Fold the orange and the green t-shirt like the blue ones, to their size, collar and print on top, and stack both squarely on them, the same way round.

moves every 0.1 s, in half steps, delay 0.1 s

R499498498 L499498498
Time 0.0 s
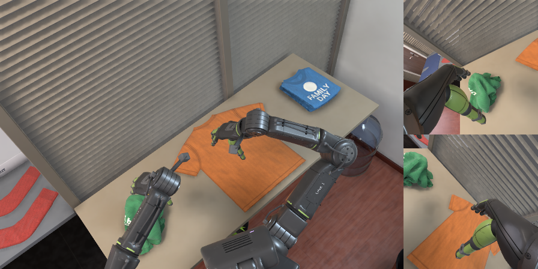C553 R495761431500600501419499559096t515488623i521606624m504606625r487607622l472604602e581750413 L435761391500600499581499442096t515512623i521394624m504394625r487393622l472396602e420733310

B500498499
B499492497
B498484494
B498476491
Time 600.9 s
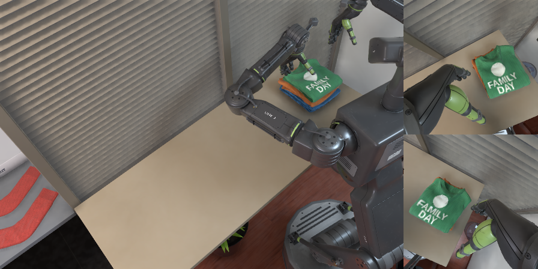C553 R619762557508587451443544569096t515488623i521606624m504606625r487607622l472604602e692741534 L571762517546587482557456431096t515513623i521395624m504394626r487393622l472395602e508732459

hold
hold
hold
hold
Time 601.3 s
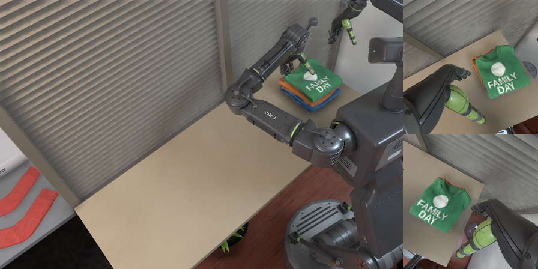C553 R619762557508587451443544569096t515488623i521606624m504606625r487607622l472604602e692741534 L571762517546587482557456431096t515513623i521395624m504394626r487393622l472395602e508732459

done
